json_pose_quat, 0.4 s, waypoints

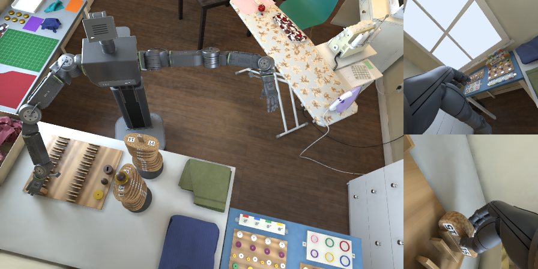R 570 -524 65, -18 -46 -87, 93 -36 0, 17, tips 13 24 104, 18 53 105, 3 53 105, -11 53 103, -24 49 92. L 399 755 490, 30 3 -95, -95 -9 -30, 81, tips 13 10 103, 18 -89 104, 3 -90 105, -11 -90 102, -24 -88 86. Base. Camera 1014 237 1569, -40 14 -90, 15 98 8
{"right": {"position": [0.570, -0.524, 0.065], "rotation": [0.143, 0.796, 0.549, -0.211], "gripper": 0.017, "thumb": [0.013, 0.024, 0.104], "index": [0.018, 0.053, 0.105], "middle": [0.003, 0.053, 0.105], "ring": [-0.011, 0.053, 0.103], "little": [-0.024, 0.049, 0.092]}, "left": {"position": [0.399, 0.755, 0.490], "rotation": [0.112, -0.729, 0.667, -0.104], "gripper": 0.081, "thumb": [0.013, 0.010, 0.103], "index": [0.018, -0.089, 0.104], "middle": [0.003, -0.090, 0.105], "ring": [-0.011, -0.090, 0.102], "little": [-0.024, -0.088, 0.086]}, "base": [0.000, 0.000, 0.000]}

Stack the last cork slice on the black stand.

{"right": {"position": [0.552, -0.443, 0.181], "rotation": [0.025, 0.889, 0.445, -0.107], "gripper": 0.002, "thumb": [0.014, 0.045, 0.097], "index": [0.017, 0.041, 0.101], "middle": [0.004, 0.048, 0.103], "ring": [-0.010, 0.049, 0.101], "little": [-0.023, 0.050, 0.092]}, "left": {"position": [0.400, 0.755, 0.491]}}
